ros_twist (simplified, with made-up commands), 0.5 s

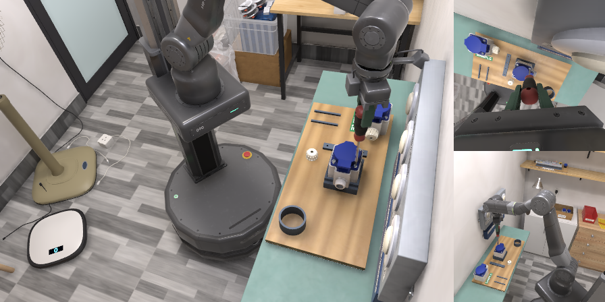R 595 172 1097, 0 0 -100, 87 -50 0, 31. Base. Camera 1000 -320 1750, -60 23 -77, 52 84 -15

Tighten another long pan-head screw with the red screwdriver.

twist: {linear: {x: -0.002, y: -0.001, z: -0.015}, angular: {x: 0.00, y: 0.00, z: 0.63}}
gripper: {position: 0.000}
cmd_vel: {linear: {x: 0.000, y: 0.000}, angular: {z: 0.000}}
